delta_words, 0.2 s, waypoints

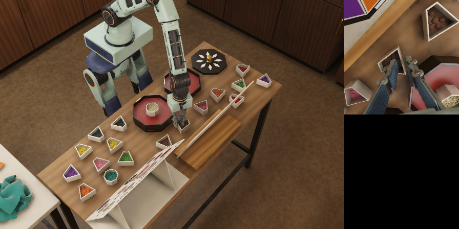R 45 1420 1086, 0 100 1, -93 0 -38, 20. Base. Camera 1479, 1 78 62, 100 -1 0

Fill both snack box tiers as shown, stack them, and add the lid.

R right 1 down 10 tipaway 0
